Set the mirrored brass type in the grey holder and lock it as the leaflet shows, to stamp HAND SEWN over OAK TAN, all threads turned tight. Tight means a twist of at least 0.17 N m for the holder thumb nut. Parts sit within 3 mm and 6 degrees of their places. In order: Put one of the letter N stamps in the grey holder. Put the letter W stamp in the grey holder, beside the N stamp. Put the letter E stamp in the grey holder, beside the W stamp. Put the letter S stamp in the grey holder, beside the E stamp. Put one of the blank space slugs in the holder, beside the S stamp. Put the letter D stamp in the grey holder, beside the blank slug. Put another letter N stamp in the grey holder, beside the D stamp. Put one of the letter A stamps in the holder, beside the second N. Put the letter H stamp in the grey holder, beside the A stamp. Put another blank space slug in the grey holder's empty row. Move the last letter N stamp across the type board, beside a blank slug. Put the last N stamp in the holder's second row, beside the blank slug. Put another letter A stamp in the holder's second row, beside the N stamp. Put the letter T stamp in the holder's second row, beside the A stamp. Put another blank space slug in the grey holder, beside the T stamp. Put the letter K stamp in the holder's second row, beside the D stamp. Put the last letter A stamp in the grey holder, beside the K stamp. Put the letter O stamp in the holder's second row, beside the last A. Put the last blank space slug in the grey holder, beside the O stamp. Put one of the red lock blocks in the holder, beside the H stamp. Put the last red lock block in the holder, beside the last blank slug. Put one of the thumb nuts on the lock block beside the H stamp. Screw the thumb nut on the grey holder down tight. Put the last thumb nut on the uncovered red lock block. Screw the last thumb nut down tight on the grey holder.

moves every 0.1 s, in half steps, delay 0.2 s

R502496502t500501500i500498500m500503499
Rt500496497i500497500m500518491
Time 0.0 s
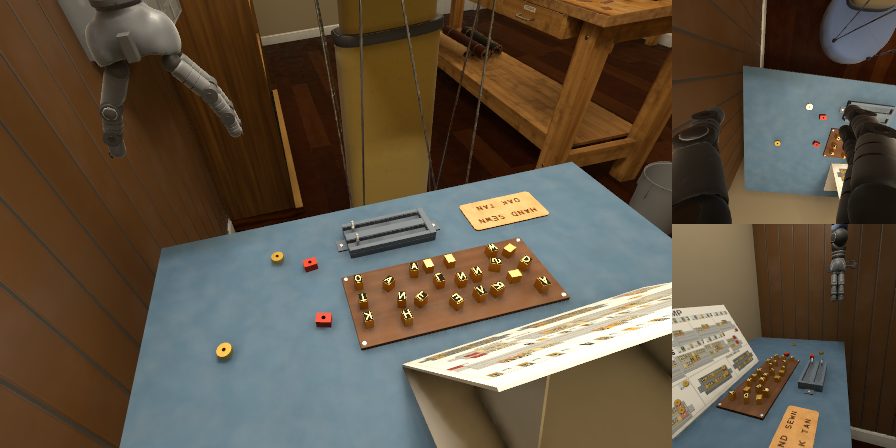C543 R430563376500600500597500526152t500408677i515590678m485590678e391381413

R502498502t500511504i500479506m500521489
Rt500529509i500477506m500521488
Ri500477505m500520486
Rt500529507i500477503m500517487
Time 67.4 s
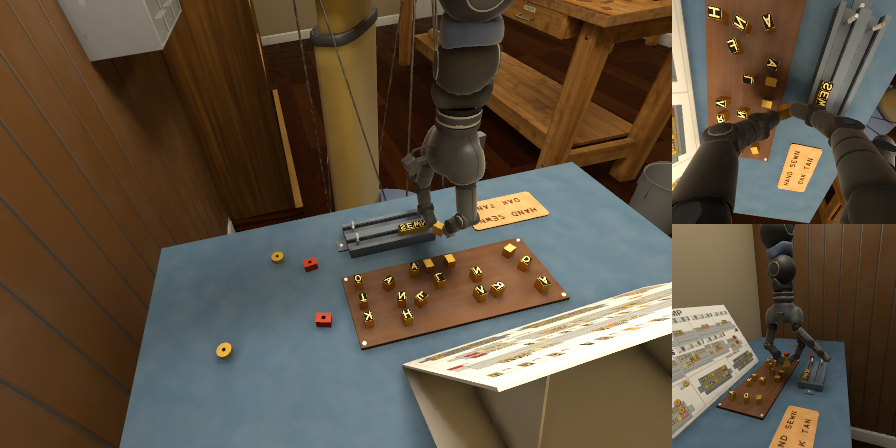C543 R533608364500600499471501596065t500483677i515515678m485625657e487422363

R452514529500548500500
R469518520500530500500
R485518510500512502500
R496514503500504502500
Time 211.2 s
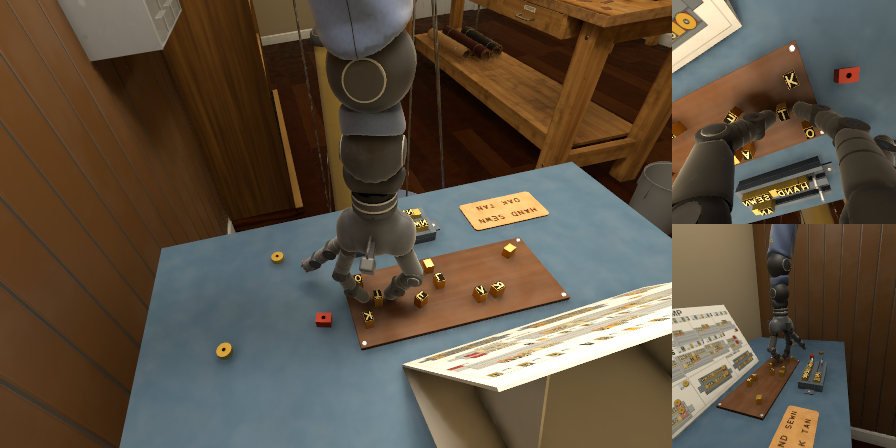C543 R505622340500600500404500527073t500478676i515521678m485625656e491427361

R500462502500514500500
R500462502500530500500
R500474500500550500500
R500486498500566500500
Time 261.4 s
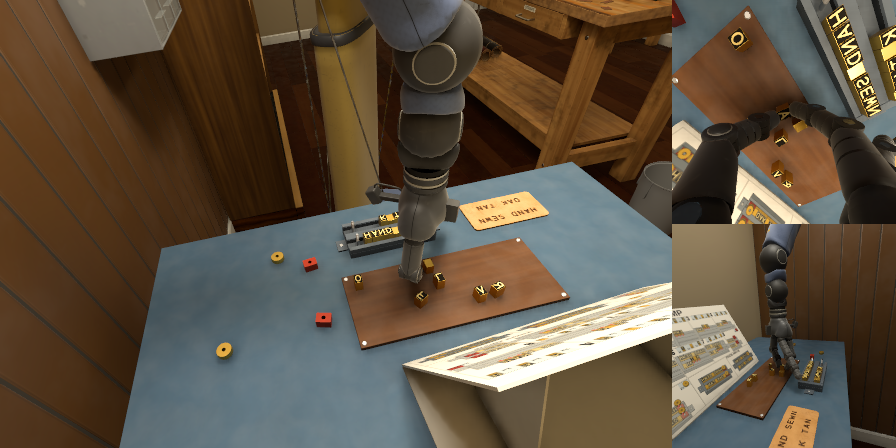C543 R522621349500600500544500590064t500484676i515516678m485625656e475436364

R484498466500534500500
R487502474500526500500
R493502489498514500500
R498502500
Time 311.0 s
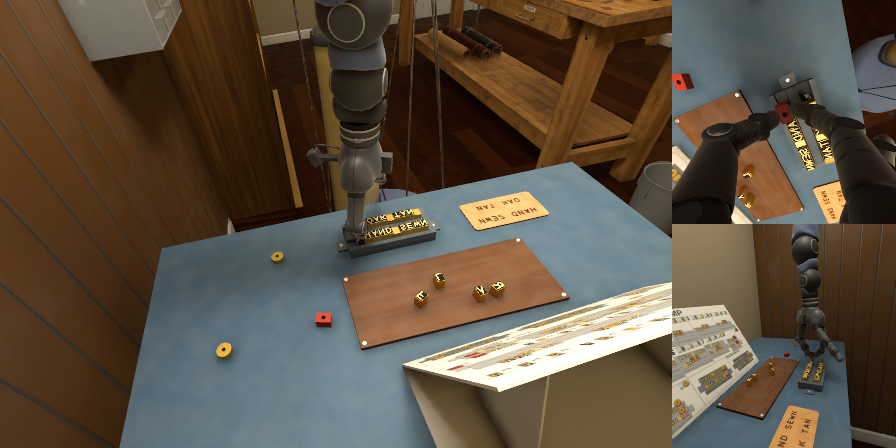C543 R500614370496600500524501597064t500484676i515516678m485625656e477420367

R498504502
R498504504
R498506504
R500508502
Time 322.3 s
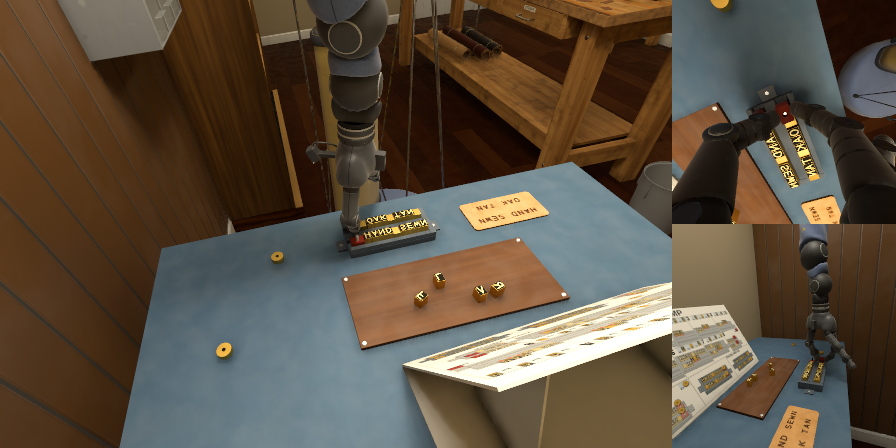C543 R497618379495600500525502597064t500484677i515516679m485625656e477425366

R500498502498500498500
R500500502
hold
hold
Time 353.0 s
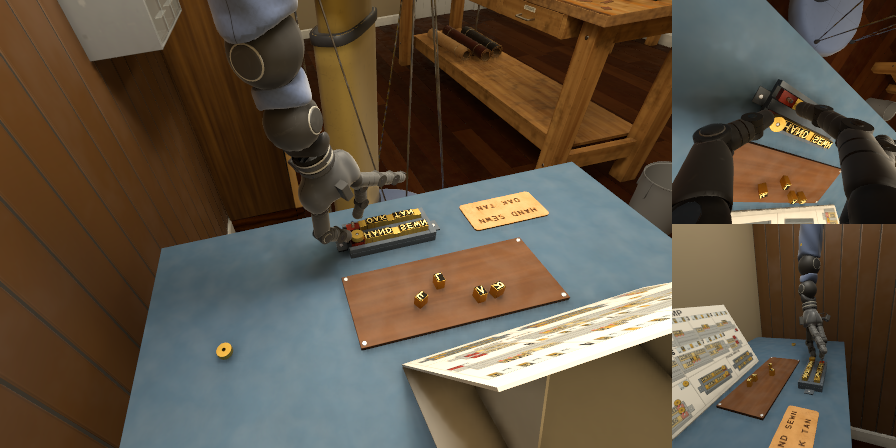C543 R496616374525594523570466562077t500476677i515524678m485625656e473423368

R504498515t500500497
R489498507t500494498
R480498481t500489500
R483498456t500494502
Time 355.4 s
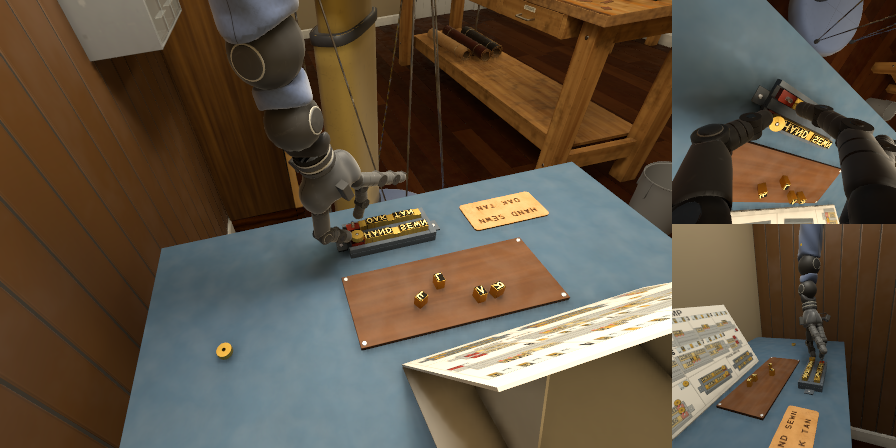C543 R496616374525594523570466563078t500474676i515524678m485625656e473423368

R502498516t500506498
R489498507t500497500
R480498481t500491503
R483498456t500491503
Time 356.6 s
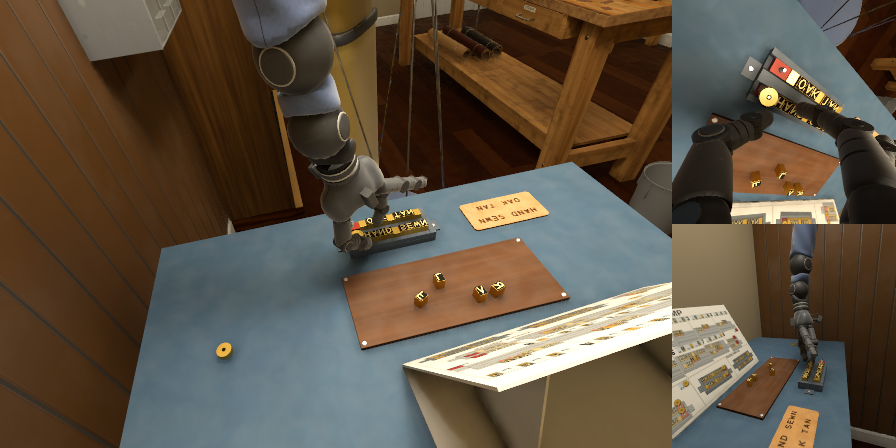C543 R505616368525594523570466562078t500474677i515524678m485625656e473425368

hold
R500496502
R500496504
R495496509
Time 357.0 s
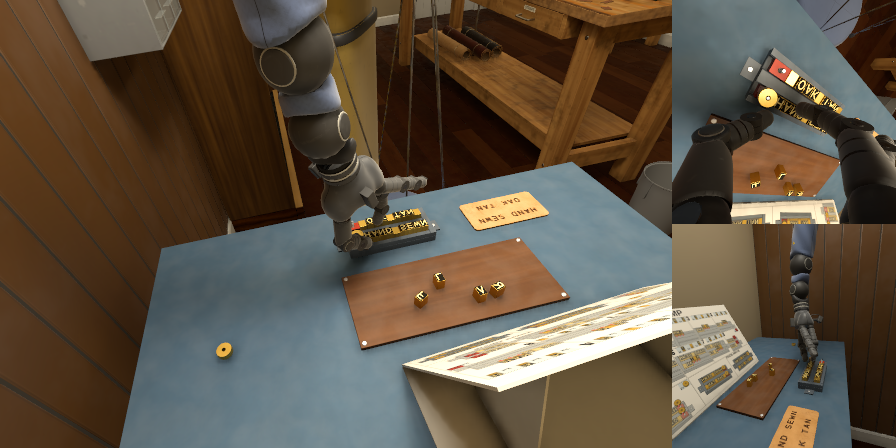C543 R505616368525594523570466562078t500474677i515524678m485625656e473425368

R490498515
R485498508
R482498502
R479498504
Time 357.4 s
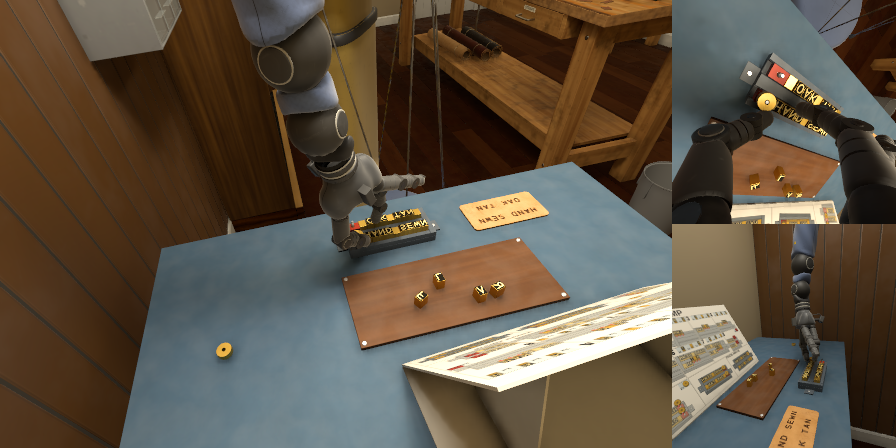C543 R504616369525594523570466563078t500474677i515524678m485625656e473424368

R479498506t500500499
R479498510
R480498514t500502499
R484496516t500504499
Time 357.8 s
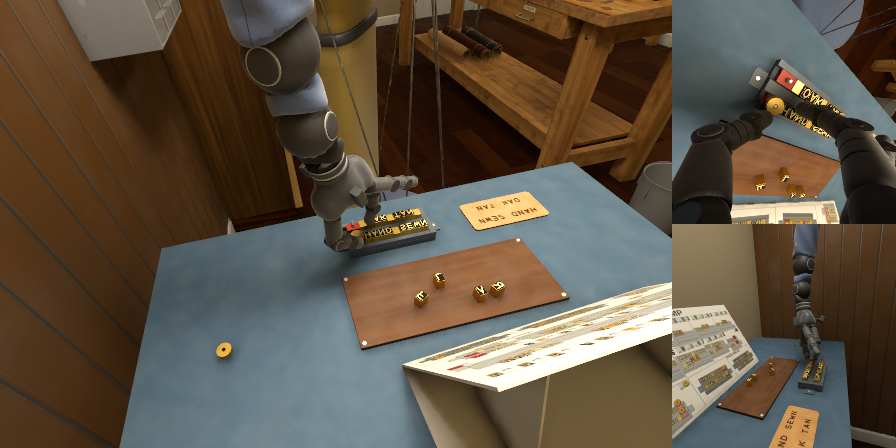C543 R501616369525594523570466563079t500473676i515524678m485625656e473424368

R486496518t500506499
R492498519t500509499
R493498521t500510498
R499498524t500512498
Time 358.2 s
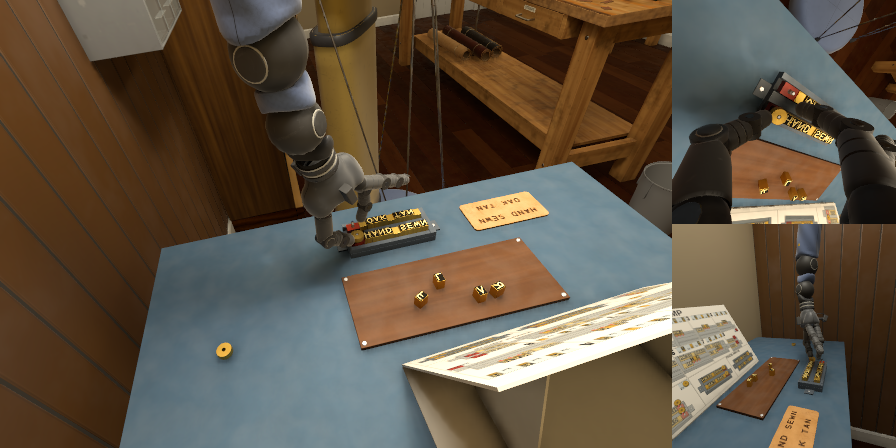C543 R497616371525594523570466563079t500473676i515524678m485625656e473423368

R503498523t500512497
R509498523t500512496
R512498522
R502498518t500508496
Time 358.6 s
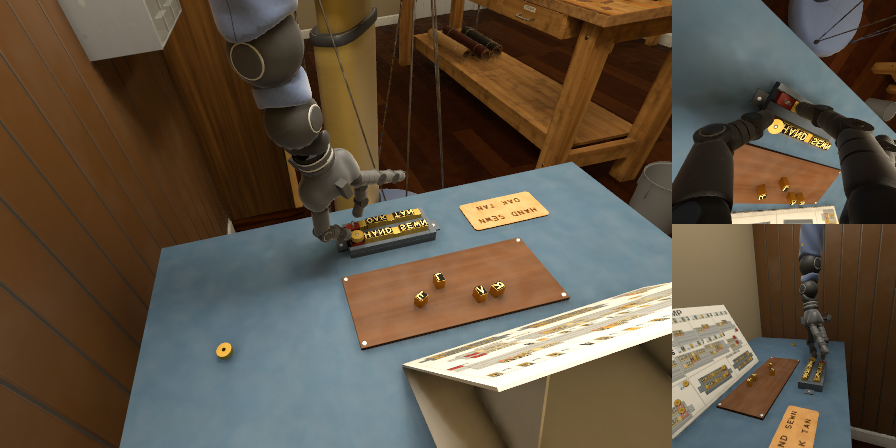C543 R496616375525594523571467562076t500476677i515524678m485625656e473423368

R489498507t500499499
R480498480t500491503
R481498455498492500500t500490504
R495498457496458503500t500492503
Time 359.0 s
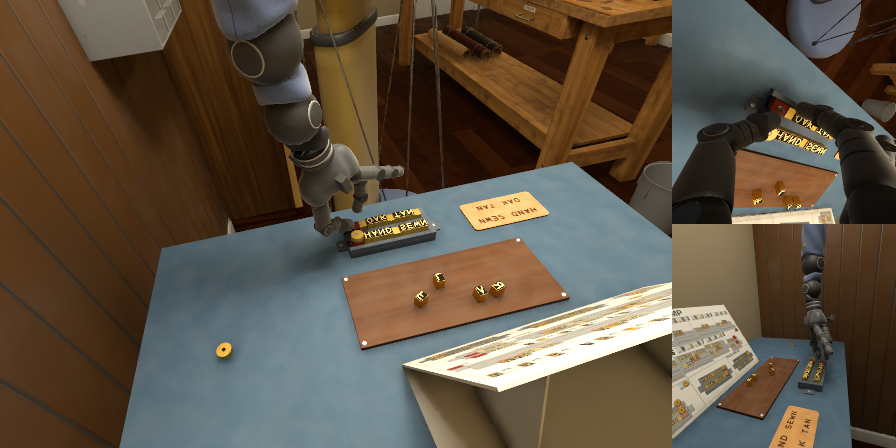C543 R495616377525594523570466563069t500483673i515524678m485625656e473423368

R514496471489420507500
R528496487481402510500
R532496502473400511500
R524494515467410506500
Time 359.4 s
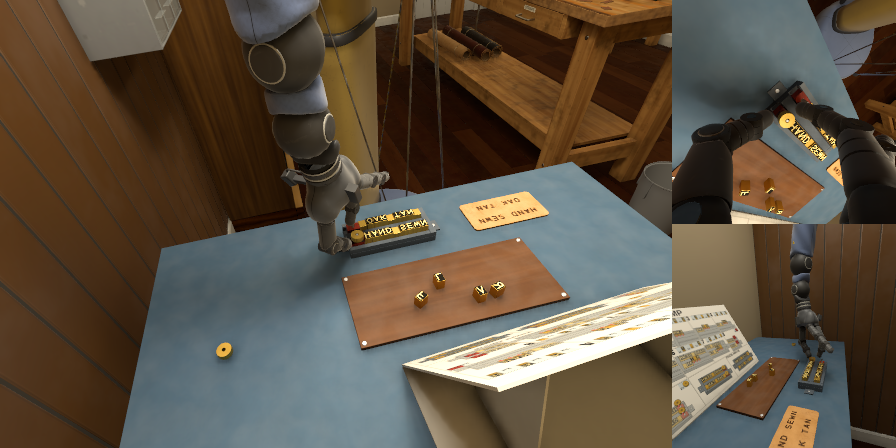C543 R495616368513596525540472587078t500474676i515524678m485625656e476423367

R514492522468424500500
R506494519480452500500
R501496508492482501500
hold
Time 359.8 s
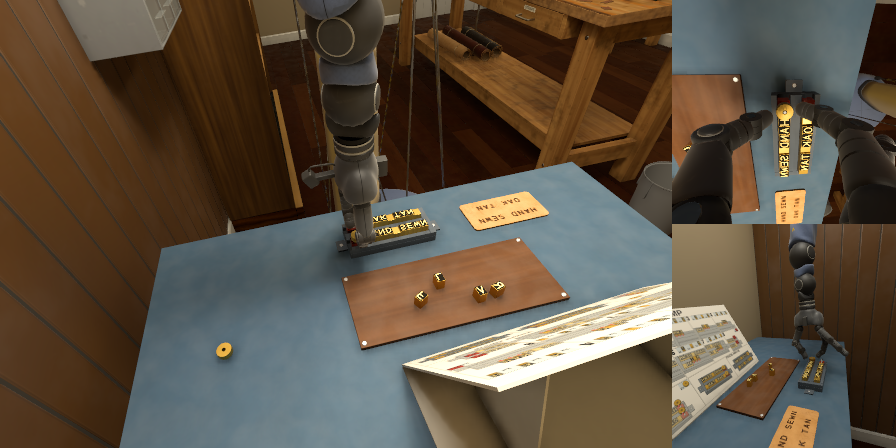C543 R499616370499600507482493598078t500474677i515524678m485625656e481421366

hold
hold
hold
Rt500511500i500489500
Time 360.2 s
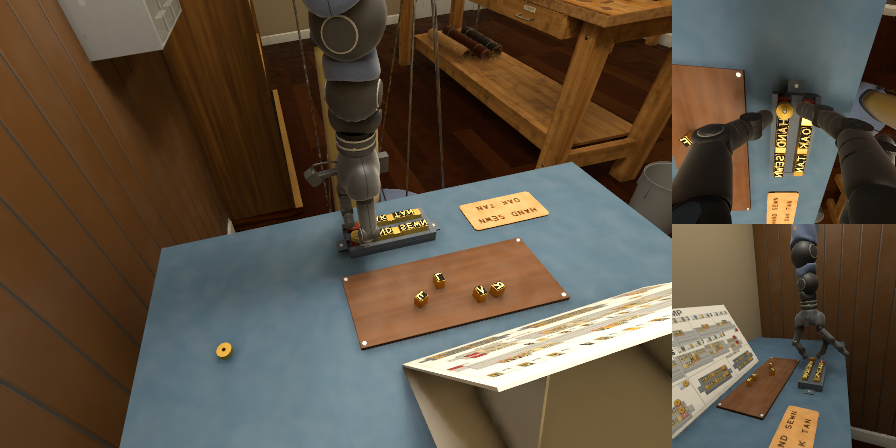C543 R499616370498600505478495597078t500474677i515524678m485625656e481421365

Rt500512500i500487499
Ri500487499
Ri500491499
Ri500491498
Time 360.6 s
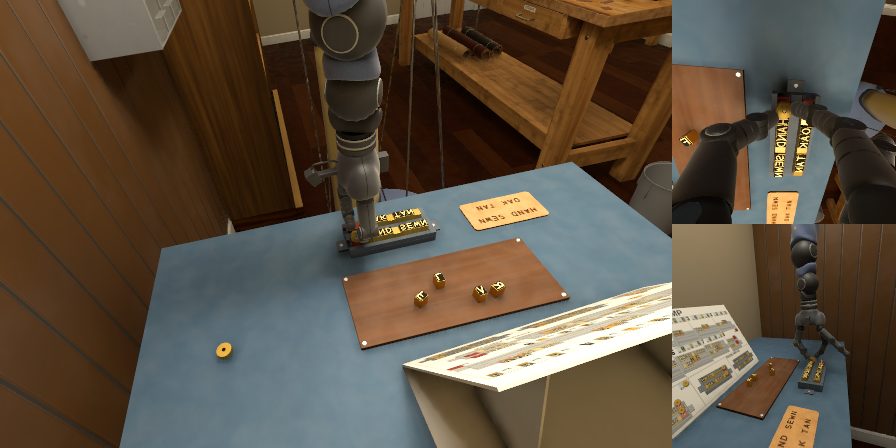C543 R499616371498600505478495597064t500483677i515515678m485625656e482421365

Rt500502500i500487496
Rt500503500i500482494
Rt500504500i500481492
Rt500504499i500480491
hold
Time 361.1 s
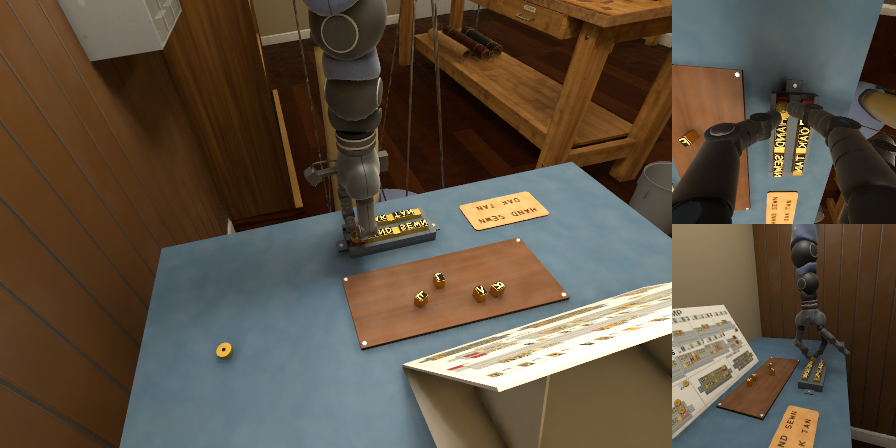C543 R499615371498600505478495597061t500486677i515512679m485625656e481421365

Rt500503498
hold
R500500498500502500500
R500506496500516500500
R500512496498530500500
R500518496498538500500t500499501i500496497
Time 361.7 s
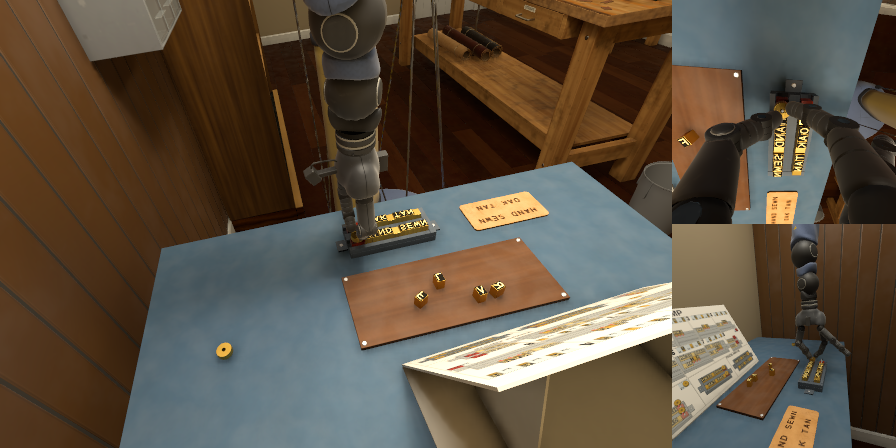C543 R499615371498600506479494598059t500486676i515511679m485625656e481421366

R499522494498540500500i500494495
R498522496500540498500t500498503i500492495
R498520498500540498500t500495504i500486493
R498520500500540500500t500491506i500482493
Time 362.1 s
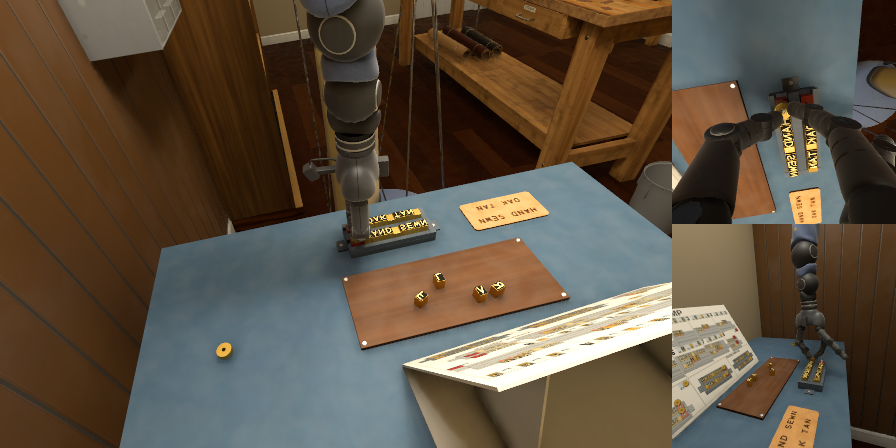C543 R499616370499600505505495600059t500488675i515514678m485625656e480422366

R498520502500536500500t500488506i500482493
R498520502500524498500
R498522502502512498500
hold
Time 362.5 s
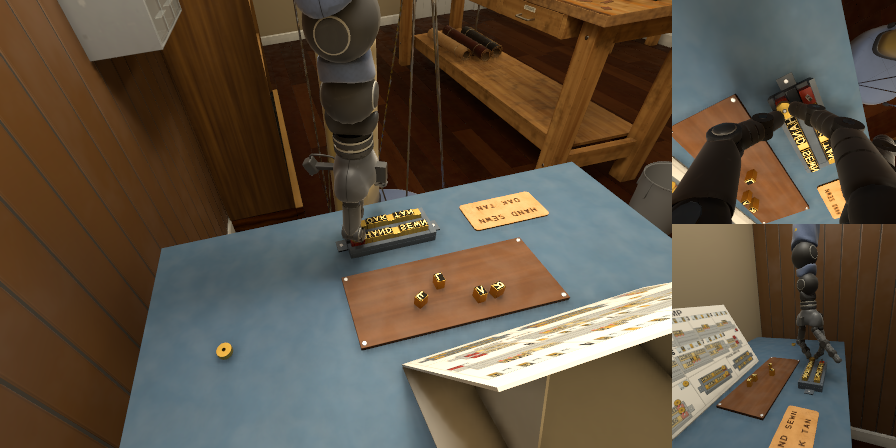C543 R499616369501600504532495595058t500489676i515514678m485625656e479422366

hold
R498522502500514500500
R496522502500524500500
R496522502500518498500
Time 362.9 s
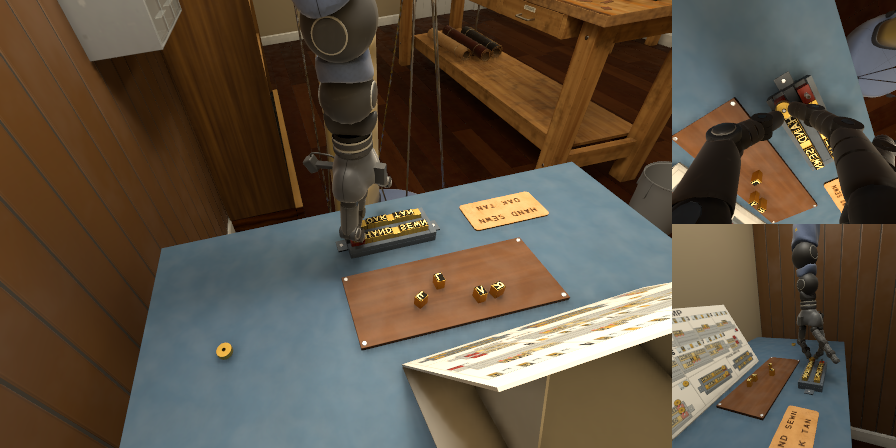C543 R499616369502600505537495593059t500489676i515514678m485625656e479422366

R496522502500510498500
hold
R498522502
hold
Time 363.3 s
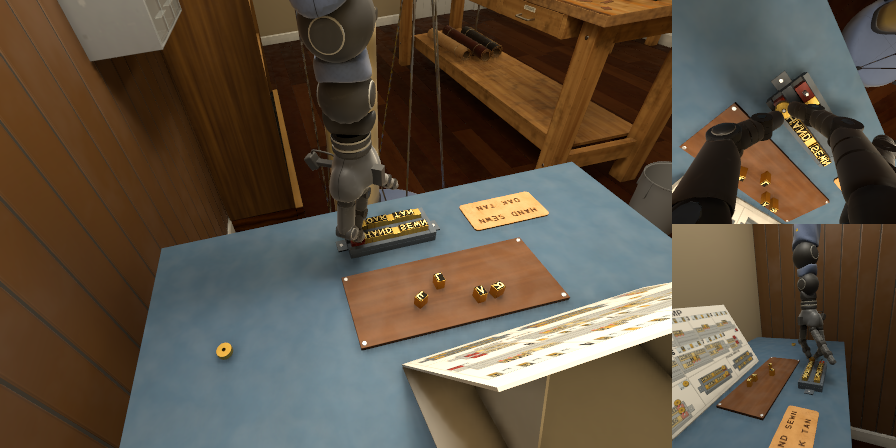C543 R499616369502600504547495588059t500488676i515514678m485625656e478421366

hold
R498510502502494500500
R498500504502488500500
R498500502t500498500i500493499
R496500502t500498499i500490498
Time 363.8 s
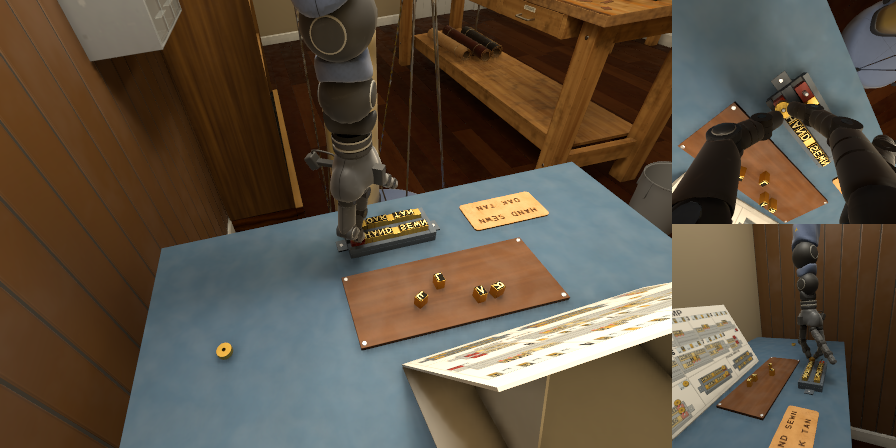C543 R499616369502600505544495589059t500488677i515513678m485625656e478421367

R496500500498498500500t500502496i500487496
Rt500502497i500483494
Ri500481491
R496500500t500488501i500500497
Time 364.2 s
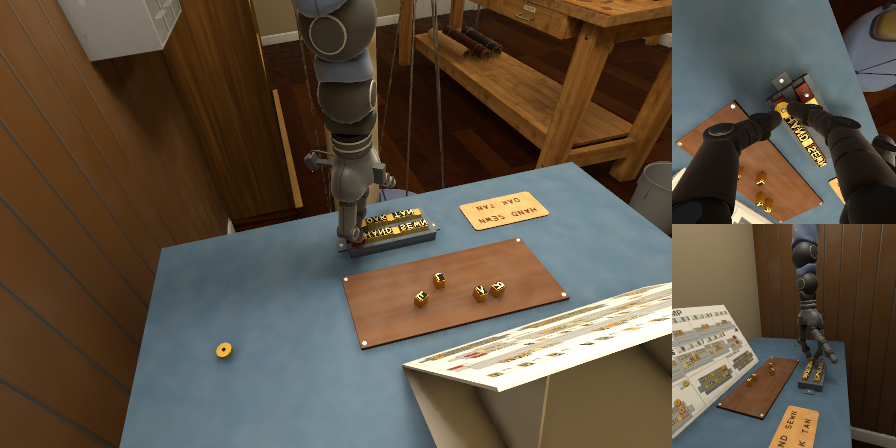C543 R499615370502600505542494591060t500486675i515512679m485625656e478421367

Rt500480502i500509499
Rt500481502i500509498
R498498502500500500500t500494501i500510499
Rt500503501i500509501
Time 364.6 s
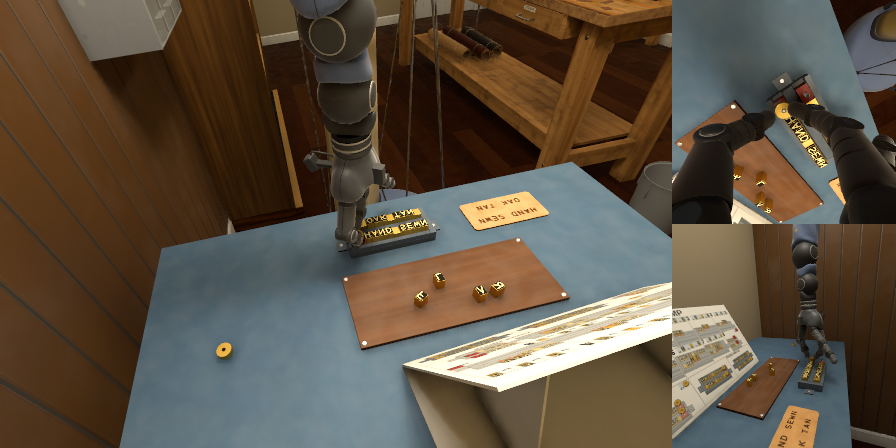C543 R499616369502600505542495591075t500473676i515515677m485625656e478421367

Rt500506500i500506502
Ri500502502
hold
Ri500499500
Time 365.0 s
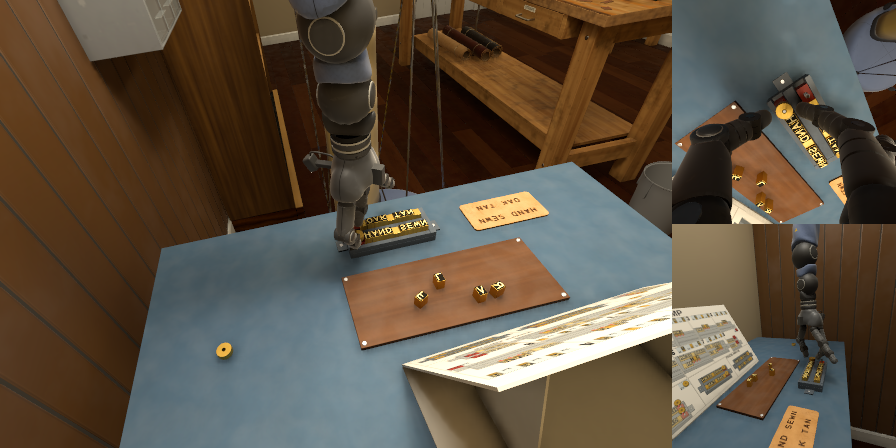C543 R499616369502600505542495591080t500473677i515525678m485625656e478421367

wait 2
R496484500
R489472493500502500500
R474472479498504500500
R462480465498506500500
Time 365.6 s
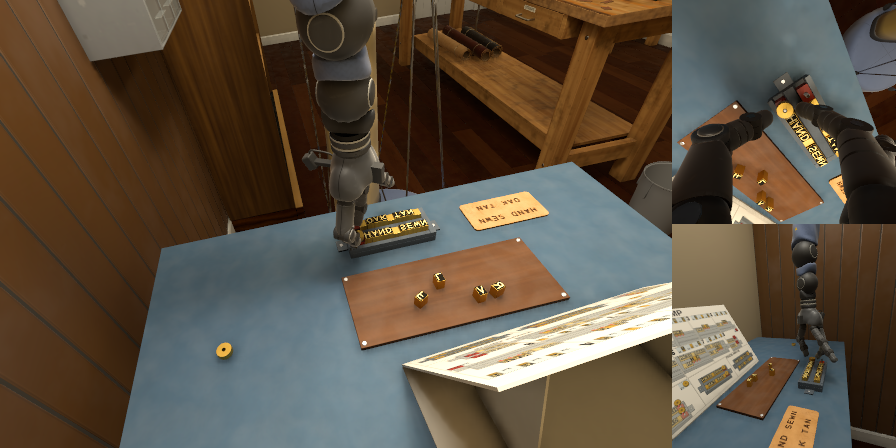C543 R498614369502600505542495590079t500474677i515524678m485625656e479420367

R447488453498508500500
R436494446498508500500
R429496437498508502500
R425496433498510502500
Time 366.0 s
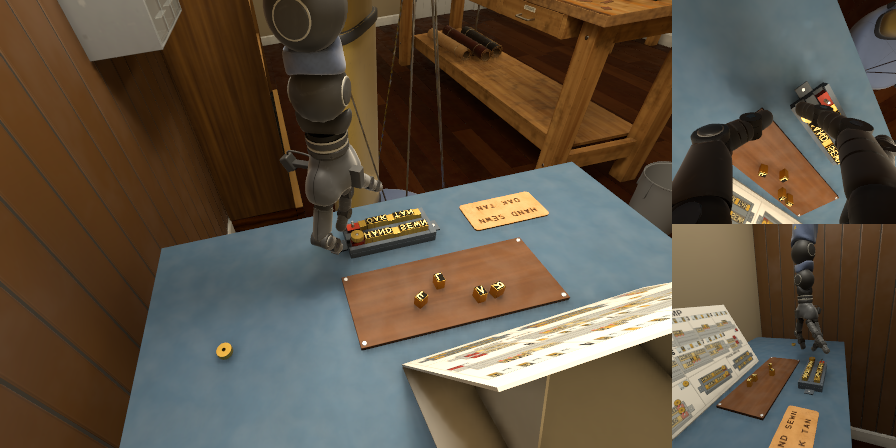C543 R489611360502600504547496588078t500474677i515524678m485625656e479415368

R424496430498512502500
R425496433498510502500
R424496432496510502500
R422498432496512502500
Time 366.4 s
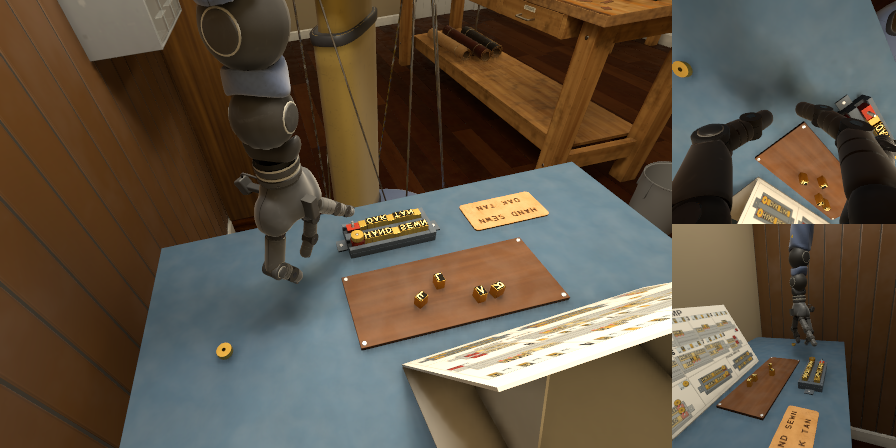C543 R473610345501600503553497584078t500474677i515524678m485625656e478415368

R424502432498510502500
R425504433498510502500
R431508437496510502500
R438516448496508502500
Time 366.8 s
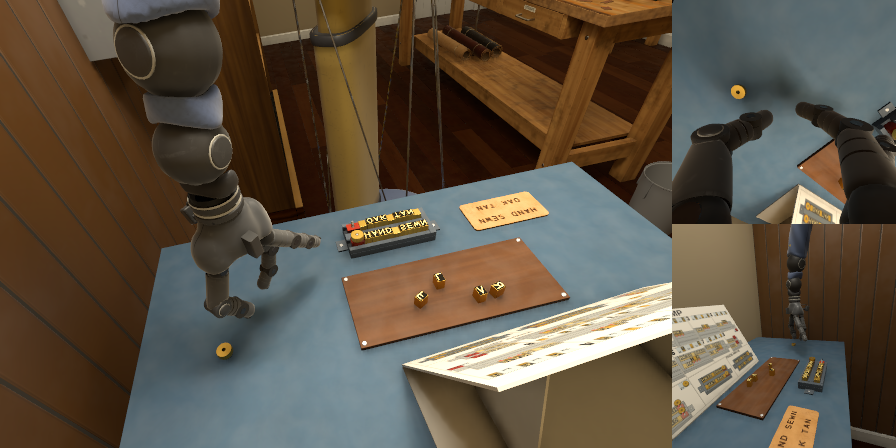C543 R456611330501600502560498580078t500474677i515524678m485625656e476420368

R458526465498506502500
R478534481
R491528495
R498518502
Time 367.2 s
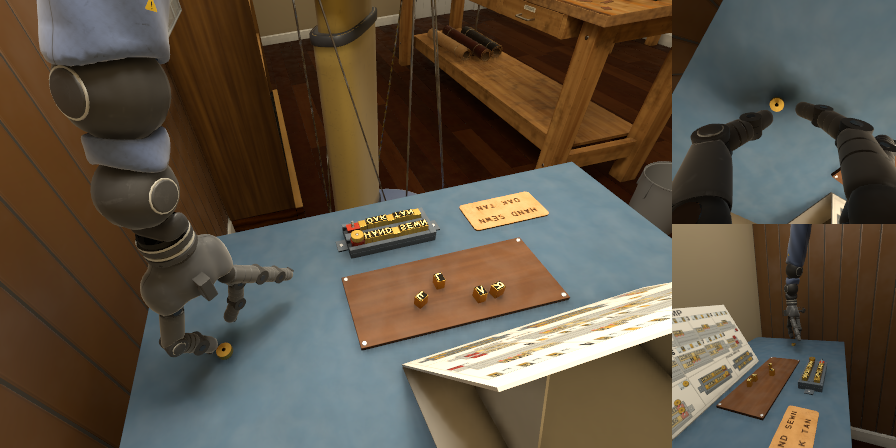C543 R445616319500600501564499576078t500474677i515524678m485625656e474429366

R500506502
R502502504498500500500
hold
R500498502
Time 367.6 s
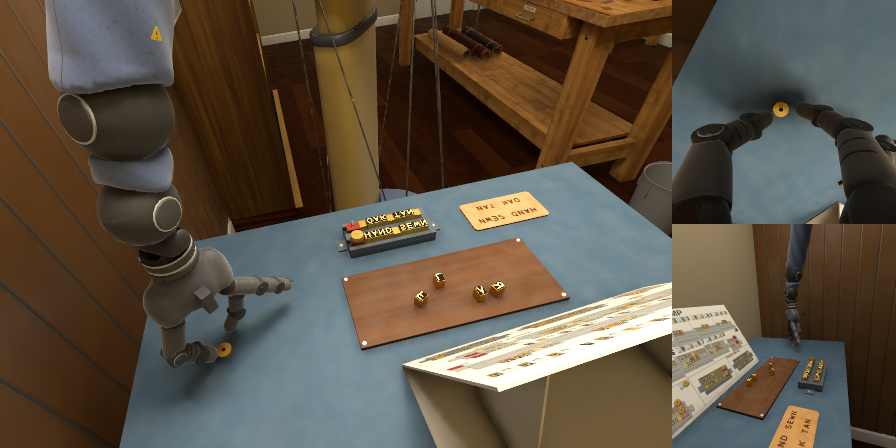C543 R444620319500600500564500576078t500474677i515524678m485625656e473433365

hold
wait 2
R498498496
R497500492
R497506494
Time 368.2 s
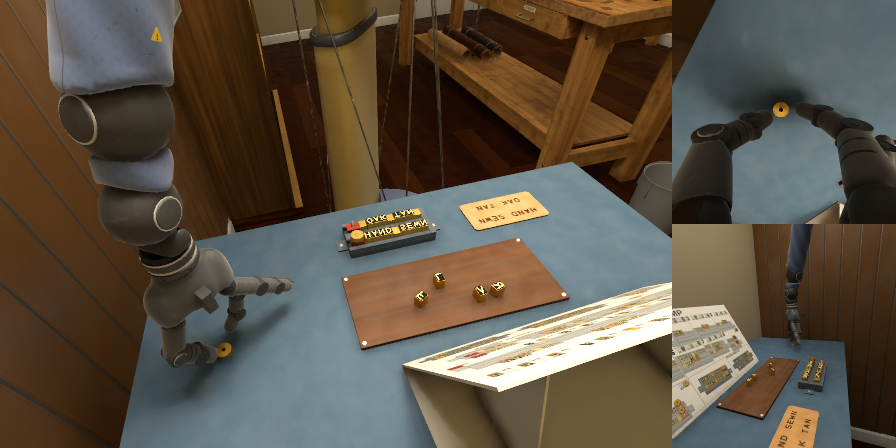C543 R444620319500600500564500576078t500474677i515524678m485625656e473434365

R498508498
R500510500
R500512502
R500512504
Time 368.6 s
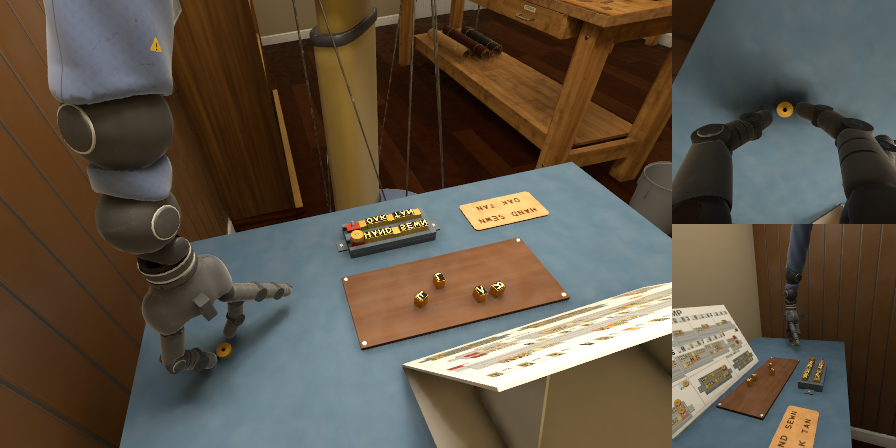C543 R443621317500600500564500576078t500474677i515524678m485625656e473436365

R500508504
R500504502
hold
R502498502
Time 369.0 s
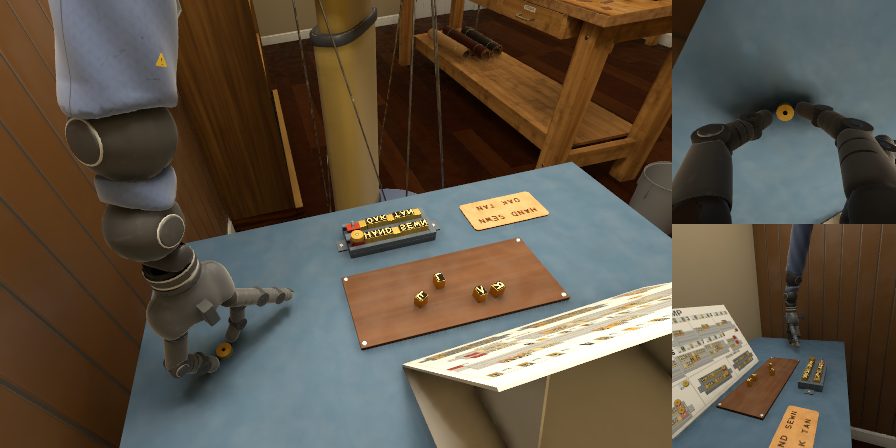C543 R443624317500600500564500576078t500474677i515524678m485625656e472439365

hold
R500498502
hold
Rt500506500i500494500
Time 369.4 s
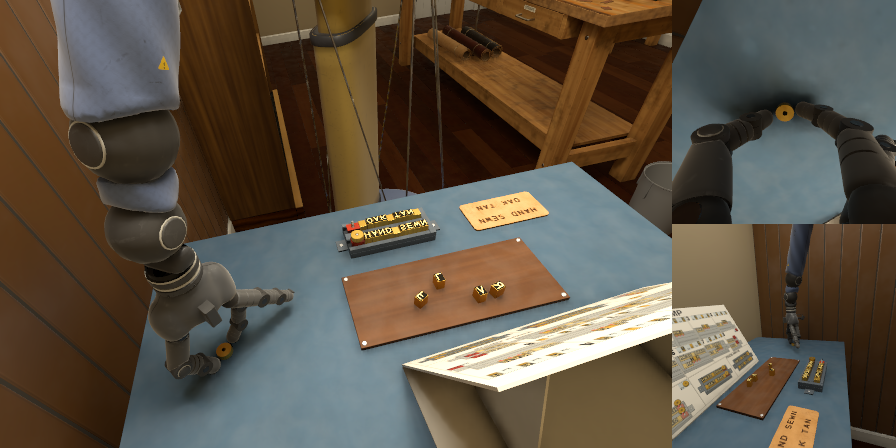C543 R444625317500600500564500576078t500474677i515524678m485625656e472439365

R500496502
hold
Rt500503500
Rt500505499i500495499
Rt500507499i500494498
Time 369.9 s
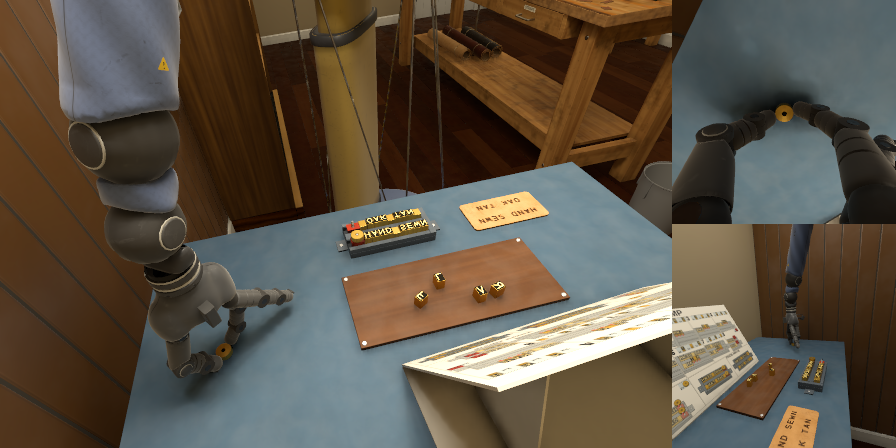C543 R443625317500600500564500576072t500478677i515521679m485625656e472439365

Rt500508498i500492497
Ri500490496
Rt500507497i500489495
Rt500506497i500487495
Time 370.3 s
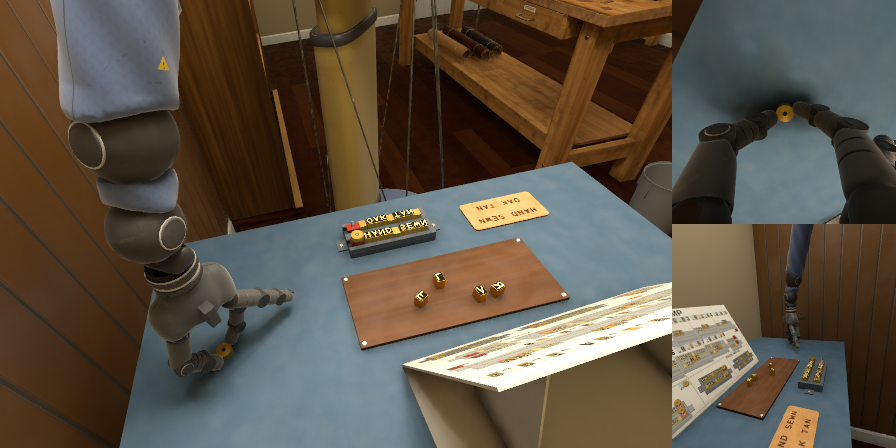C543 R443625317500600500564500576070t500480677i515521679m485625656e472439365

hold
hold
hold
R500482502
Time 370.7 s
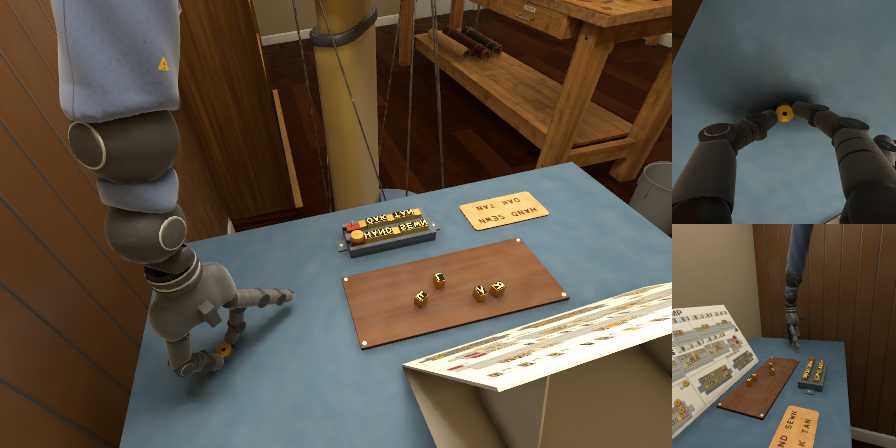C543 R443625317500600500564500576070t500480677i515519678m485625656e472439365

R500468502
R502452504500502500500
R509442513500504500500
R523442527500514500500
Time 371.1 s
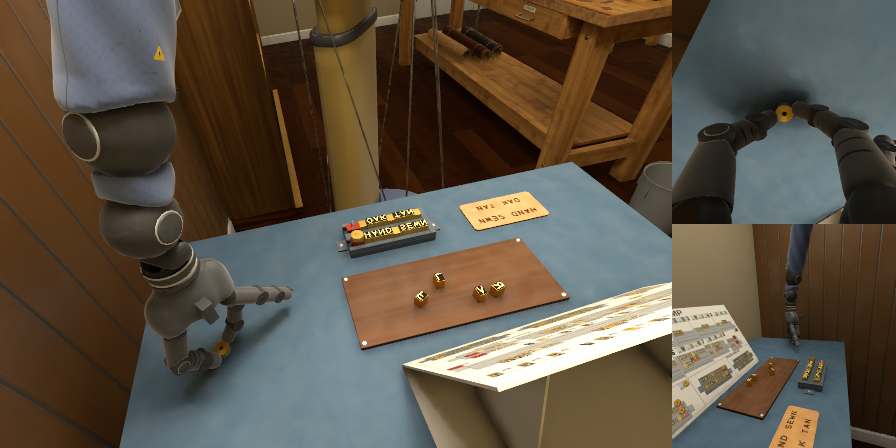C543 R443622317500600500564500576070t500480677i515519678m485625656e473436365

R541452547500524500500
R555466561500532500500
R564480570502536500500
R566490574502538498500
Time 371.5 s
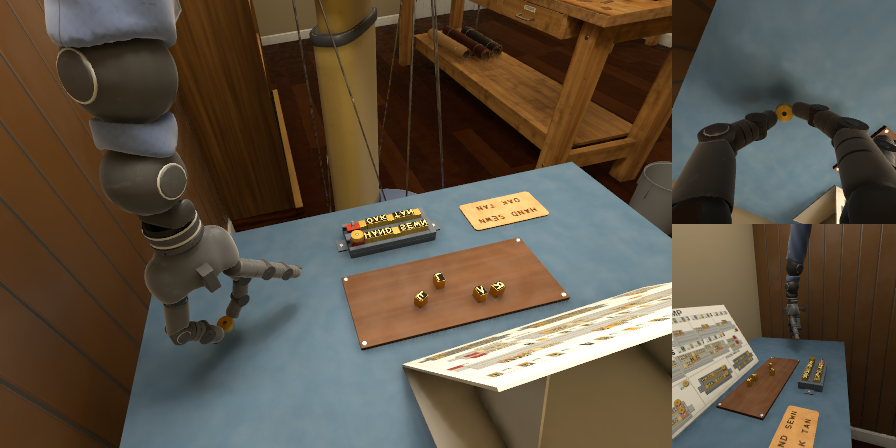C543 R448611323500600499572501569070t500480677i515519678m485625656e474423368

R564492574502538498500
R565494576502538500500
R567496577502538500500
R567498577500538500500
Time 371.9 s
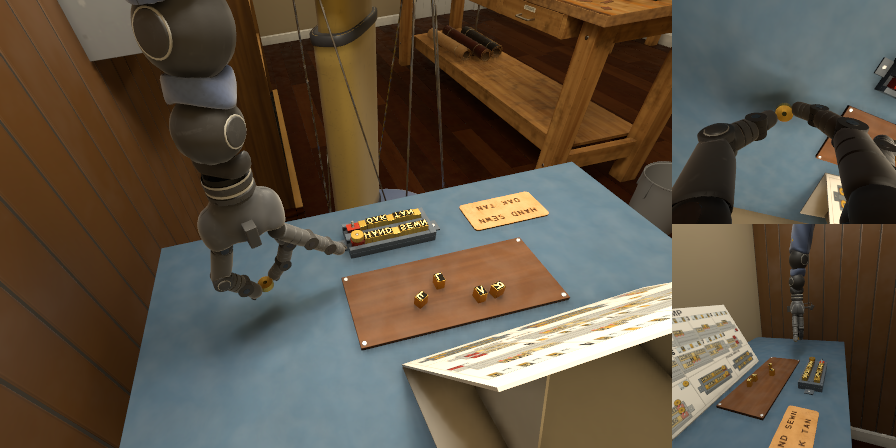C543 R463608338500600500589500546070t500480677i515519678m485625656e473415370

R567498579500538500500
R567498577502538498500
R564498574502538498500
R560500570502534500500
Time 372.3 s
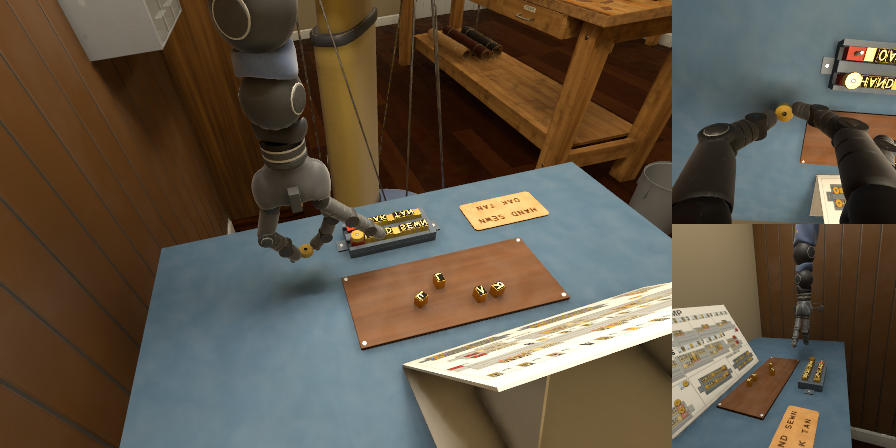C543 R478608354499600499598501519070t500480677i515519678m485625656e471413372

R555500563502532500500
R544504552500526500500
R534508538500518500500
R519510522500510498500
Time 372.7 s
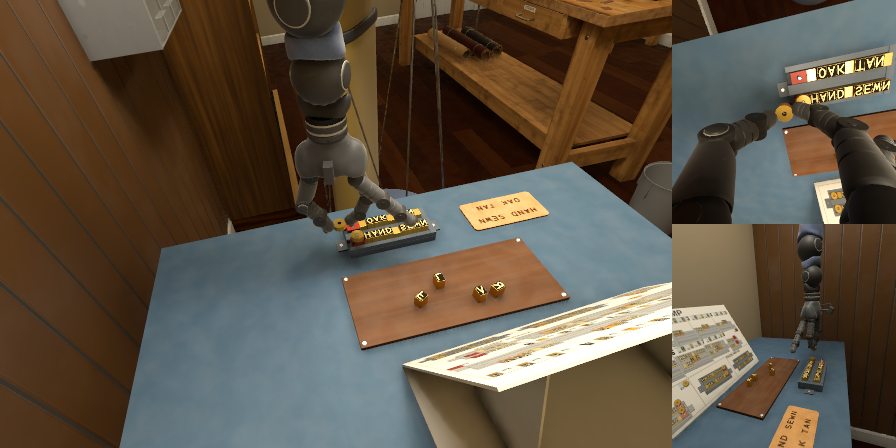C543 R491609369500600500600500492070t500480677i515519678m485625656e470414372

R507512511
hold
R500500502500500500500
hold
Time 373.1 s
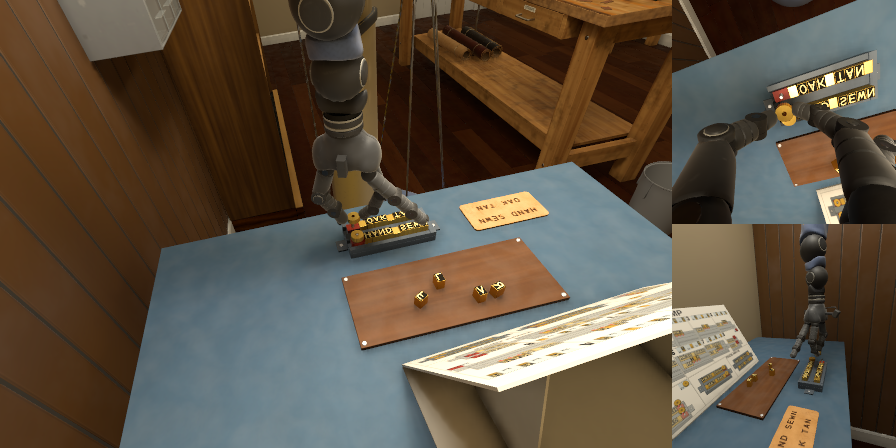C543 R496612374500600500598500483070t500480677i515519678m485625656e470418371

hold
hold
hold
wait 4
R494500513
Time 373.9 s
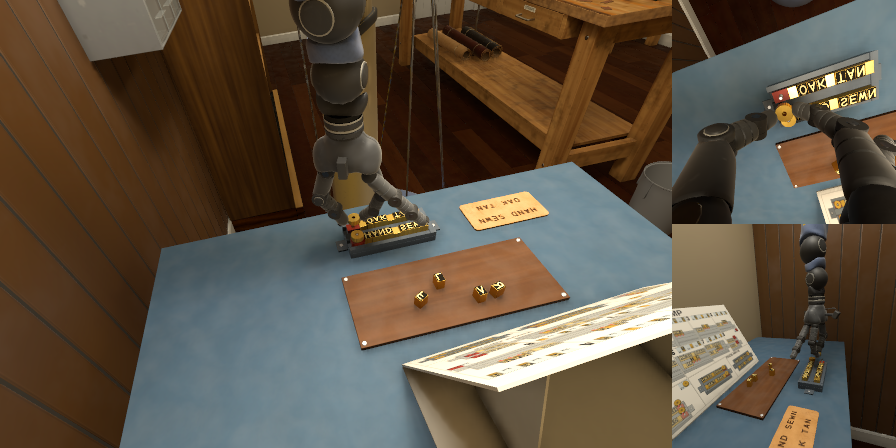C543 R496612374500600500598500483070t500480677i515519678m485625656e470418371

R493504523
R493506521
R496506514
R497508508
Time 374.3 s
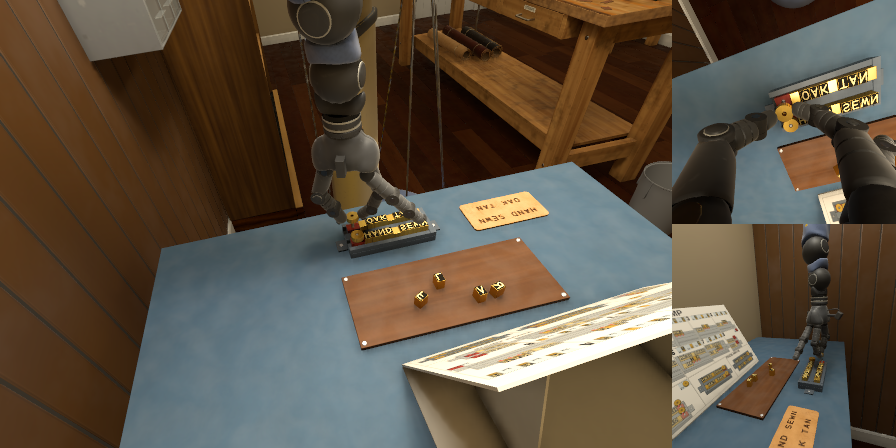C543 R495613377500600500598500483070t500480677i515519678m485625656e470419371

R500508504500502500500
R500506504500508500500
R500506504500518500500
R498506504500534500500
